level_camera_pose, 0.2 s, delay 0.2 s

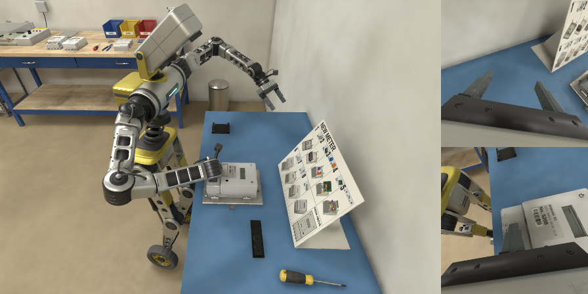R -28 758 768, 2 72 70, 100 0 -3, 0. L 289 675 1161, 57 65 -51, -66 0 -75, 90. Base. Camera 1737, 0 64 77, 100 0 0
R493689442502572570600500497000 L572669540557565449434500425090 B500500500

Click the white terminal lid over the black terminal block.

R493691442
